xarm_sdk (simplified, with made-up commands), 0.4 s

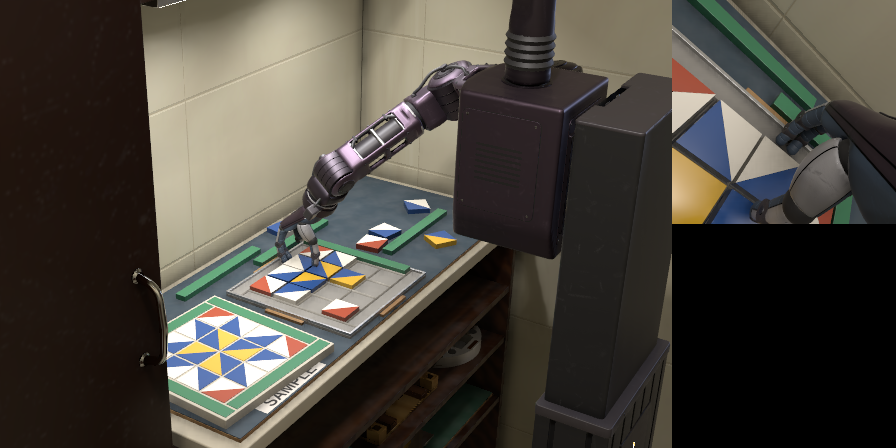R 539 -165 33, -13 -1 -99, 99 -1 -13, 53, tips 12 6 105, 21 72 106, 5 72 105, -8 35 48, -18 35 43. Base. Camera -461 1261 933, 49 -76 -43, -84 -55 1
arm.set_servo_cartesian([539.5, -164.8, 32.8, -172.5, 0.8, 89.3])
arm.set_gripper_position(564)
arm.move_thumb(12.5, 6.1, 104.6)
arm.move_index(20.6, 72.2, 105.6)
arm.move_middle(5.3, 72.0, 105.4)
arm.move_ring(-8.2, 35.5, 47.6)
arm.move_little(-18.4, 35.2, 42.8)
base.move(0.0, 0.0, 0.0)

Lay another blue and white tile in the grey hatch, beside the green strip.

arm.set_servo_cartesian([536.2, -191.9, 61.8, -173.3, 0.8, 85.8])
arm.set_gripper_position(582)
arm.move_thumb(12.8, 5.4, 104.6)
arm.move_index(19.6, 73.2, 105.6)
arm.move_middle(5.3, 72.5, 105.5)
arm.move_ring(-8.2, 34.1, 53.7)
arm.move_little(-17.9, 33.3, 49.1)
base.move(-0.1, 0.0, 0.0)
